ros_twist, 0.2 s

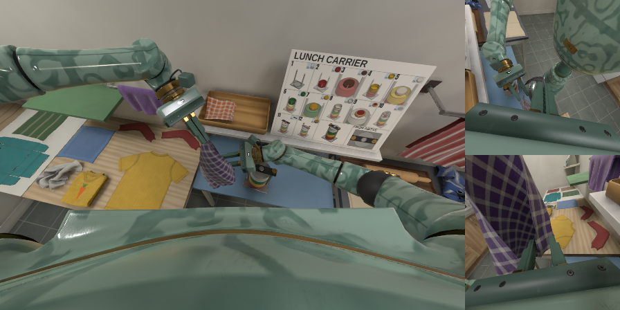R 355 32 356, -1 96 -29, 100 1 0, 26. L 325 78 555, -50 -51 -70, -71 70 0, 2. Base. Camera 77 0 909, 48 0 -88, -1 -100 0

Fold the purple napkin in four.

right_twist: {linear: {x: -0.001, y: -0.004, z: -0.013}, angular: {x: 0.00, y: 0.00, z: 0.00}}
right_gripper: {position: 0.026}
left_twist: {linear: {x: 0.000, y: 0.000, z: 0.000}, angular: {x: 0.00, y: 0.00, z: 0.00}}
left_gripper: {position: 0.000}
cmd_vel: {linear: {x: 0.000, y: 0.000}, angular: {z: 0.00}}
